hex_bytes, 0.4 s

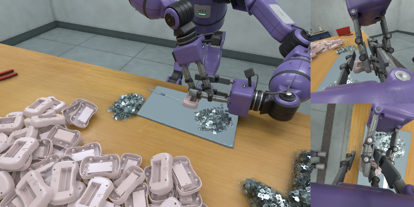R 175 392 586, 41 89 -18, -44 1 -90, 44. L 149 380 556, -89 8 44, 44 0 90, 45. Camera 1193, 1 63 78, 100 -2 0

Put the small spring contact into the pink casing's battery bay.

7FE8257FF800800800A8A7FF80D7FF800800800A78
